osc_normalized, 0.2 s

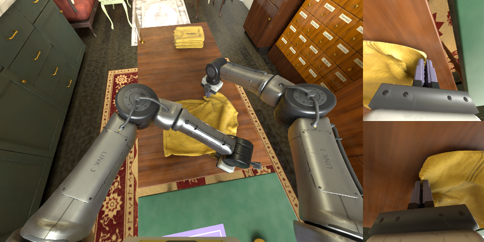R 663 -154 24, 0 0 -100, -68 -73 0, 3. L 297 -177 21, 0 0 -100, -88 47 0, 4. Base. Head 0 64. Camera 221 0 575, 44 0 -90, 0 -100 0

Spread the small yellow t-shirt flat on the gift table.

[0.006, 0.001, 0.079, 0.001, 0.000, -0.052, 1.00, -0.002, -0.006, 0.076, -0.001, 0.014, 0.016, 1.00, 0.000, 0.000, 0.000, 0.000, 0.000]
